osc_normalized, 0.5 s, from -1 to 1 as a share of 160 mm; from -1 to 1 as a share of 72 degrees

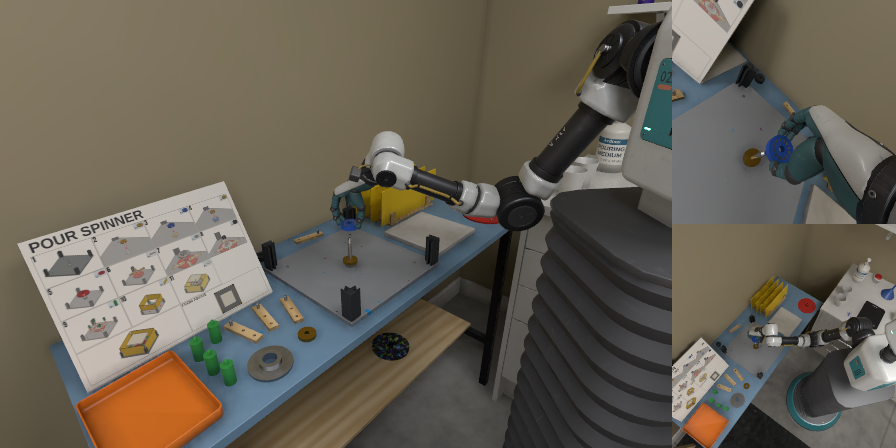R 503 -381 138, 0 0 -100, 80 -60 0, 40, tips 15 20 124, 23 74 126, 6 75 125, -10 43 56, -22 42 50. Base. Camera 502 528 573, 4 -90 -44, -100 -1 -5

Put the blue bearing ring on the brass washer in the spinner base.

[0.005, 0.025, -0.102, 0.002, 0.000, -0.003, 0.47, 0.000, 0.000, 0.000, 0.000, 0.000, 0.000, 0.000, 0.000, 0.000, 0.000, 0.000, 0.000, 0.000, 0.000, 0.000, 0.000, 0.000, 0.000]
